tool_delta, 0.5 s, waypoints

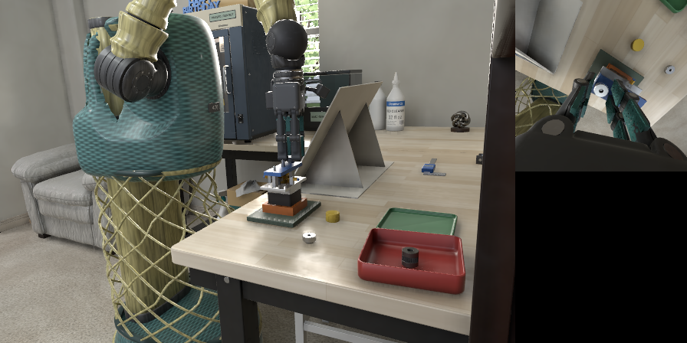R 66 156 851, 0 100 0, -28 0 -96, 30. Camera 1054, -1 23 97, 100 6 0

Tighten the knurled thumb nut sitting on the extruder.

R499501492500500380500
